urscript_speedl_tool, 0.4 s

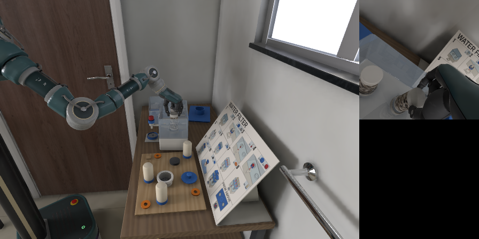R -27 450 868, 0 100 0, 100 0 0, 20, tips 15 23 124, 15 71 125, 7 45 63, -10 43 56, -22 42 50. Base. Camera 628, 0 49 87, 100 0 0

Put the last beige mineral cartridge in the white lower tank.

speedl(in_tool([0.001, -0.005, 0.007, -0.01, 0.03, 0.00]), a=5)
rq_move(242)
set_thumb([0.000, 0.000, 0.000])
set_index([0.000, 0.000, 0.000])
set_middle([0.000, 0.000, 0.000])
set_ring([0.000, 0.000, 0.000])
set_little([0.000, 0.000, 0.000])
set_base([0.000, 0.000, 0.000])
